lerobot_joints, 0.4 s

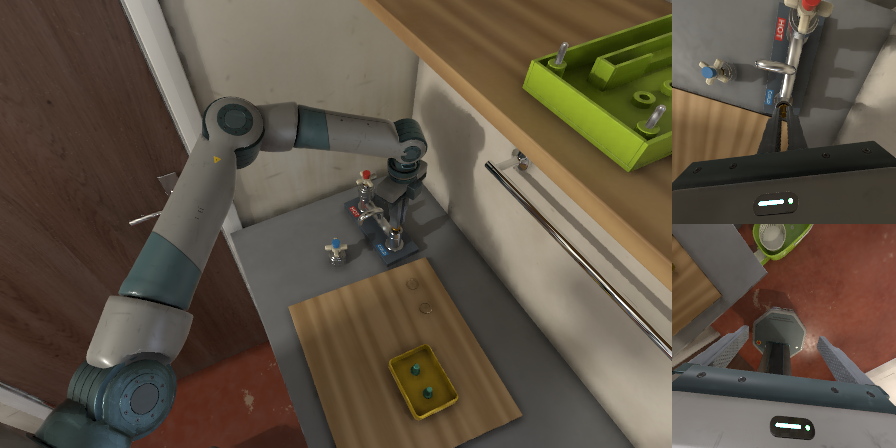R joints 109 14 -72 123 -62 98 -66, 362 3 328, 0 0 -100, 0 -100 0, 128. L joints 30 108 -55 77 111 -71 130, 301 841 123, 0 0 -100, 36 93 0, 10. Torso joints 682. Camera 431 202 956, -26 55 -79, 93 36 -5
{"right_j1.pos": 109.1, "right_j2.pos": 14.3, "right_j3.pos": -71.8, "right_j4.pos": 123.0, "right_j5.pos": -61.8, "right_j6.pos": 97.9, "right_j7.pos": -66.3, "right_grip.pos": 100, "left_j1.pos": 30.1, "left_j2.pos": 108.2, "left_j3.pos": -55.1, "left_j4.pos": 77.3, "left_j5.pos": 111.3, "left_j6.pos": -71.4, "left_j7.pos": 130.0, "left_grip.pos": 8, "t1.pos": 682.1}

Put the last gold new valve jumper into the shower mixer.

{"right_j1.pos": 109.1, "right_j2.pos": 14.3, "right_j3.pos": -71.8, "right_j4.pos": 123.0, "right_j5.pos": -61.8, "right_j6.pos": 97.9, "right_j7.pos": -66.3, "right_grip.pos": 100, "left_j1.pos": 30.0, "left_j2.pos": 107.4, "left_j3.pos": -56.9, "left_j4.pos": 77.3, "left_j5.pos": 111.3, "left_j6.pos": -69.4, "left_j7.pos": 130.0, "left_grip.pos": 0, "t1.pos": 682.1}
